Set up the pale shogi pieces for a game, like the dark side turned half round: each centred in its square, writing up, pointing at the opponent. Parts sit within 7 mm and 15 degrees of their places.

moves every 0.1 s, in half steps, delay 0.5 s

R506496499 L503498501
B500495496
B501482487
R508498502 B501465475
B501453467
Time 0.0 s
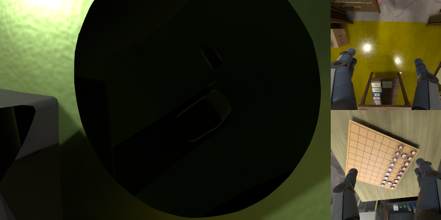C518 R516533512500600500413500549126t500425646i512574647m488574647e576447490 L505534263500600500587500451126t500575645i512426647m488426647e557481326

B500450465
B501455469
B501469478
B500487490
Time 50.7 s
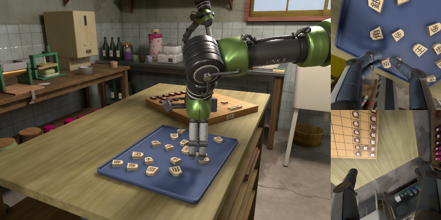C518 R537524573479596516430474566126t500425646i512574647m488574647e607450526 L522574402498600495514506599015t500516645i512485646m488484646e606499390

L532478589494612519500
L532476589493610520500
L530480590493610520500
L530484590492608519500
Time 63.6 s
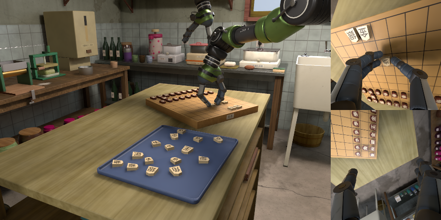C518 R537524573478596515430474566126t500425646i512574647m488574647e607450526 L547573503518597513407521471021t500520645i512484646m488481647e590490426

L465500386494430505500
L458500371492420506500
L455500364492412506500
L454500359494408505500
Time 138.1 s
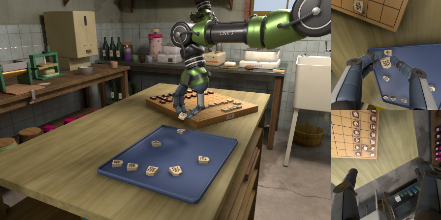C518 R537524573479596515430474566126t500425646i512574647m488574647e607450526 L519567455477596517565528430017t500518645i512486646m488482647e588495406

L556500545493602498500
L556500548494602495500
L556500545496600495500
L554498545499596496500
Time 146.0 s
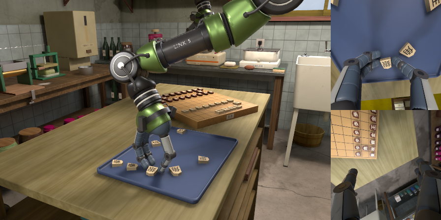C518 R537524573479596516430474566126t500425646i512574647m488574647e607450526 L496581396501600501577500436023t500521645i512481647m488481647e558484396

L503476500500496500500
L507464510500502500500i500501500m500504499
L516462521501512502500t500499499
L528470541501528504500
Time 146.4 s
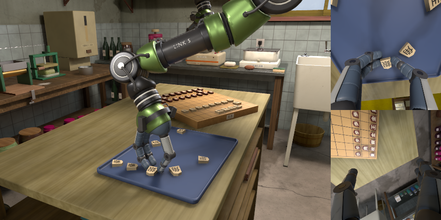C518 R537524573479596516430474566126t500425646i512574647m488574647e607450526 L496581396501600501576500435019t500519645i512484646m488482646e558484397

L539480558502542506500
L552488583502558506500
L562490599505572506500
L570486613505582506500
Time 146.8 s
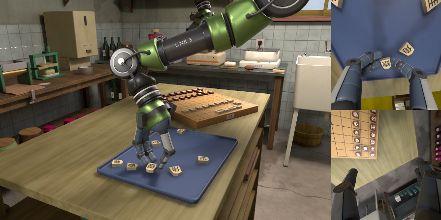C518 R537524573479596516430474566126t500425646i512574647m488574647e607450526 L496578397501600501576500435017t500518645i512485646m488482646e561486396

L573482620508590507500
L575476624509594506500
L575472624511596504500
L575474624510596503500
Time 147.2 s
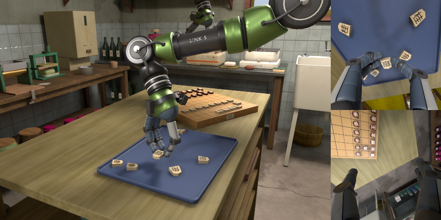C518 R537524573479596516430474566126t500425646i512574647m488574647e607450526 L502575406498600503560503420018t500519645i512485646m488482646e572491399

L574480622511596502500
L574488622510594500500t500497500
L572494623512594499500
L570498620510590497500t500496499
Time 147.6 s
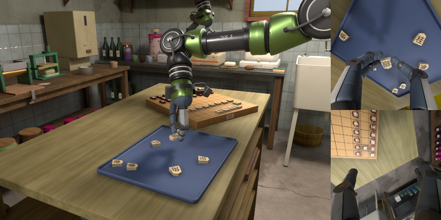C518 R537524573479596516430474566126t500425646i512574647m488574647e607450526 L512572424497600506519507402018t500519645i512485646m488482646e588496400

L566498615509586496500m500504499
L558498601509576496500
L549498586509564496500
L538506564506546495500
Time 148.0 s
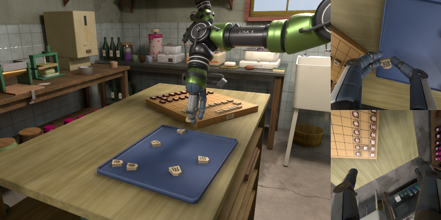C518 R537524573479596516430474566126t500425646i512574647m488574647e607450526 L526568448502599513455513411018t500519645i512485646m488482646e597498399

L528516544505532496500
L518524527503520498500t500499500
L510528513
L505524506
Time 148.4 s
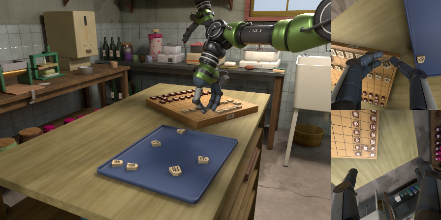C518 R537524573479596516430474566126t500425646i512574647m488574647e607450526 L538568468512598514417517446017t500518645i512485646m488482646e599498402

L503518500m500504499
L502510499500500500500
hold
hold
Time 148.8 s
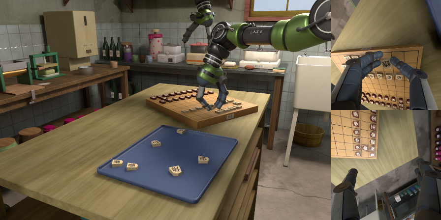C518 R537524573479596515430474566126t500425646i512574647m488574647e607450526 L544570478517598514408521468017t500518645i512485646m488482646e598497405

hold
hold
hold
L499498498
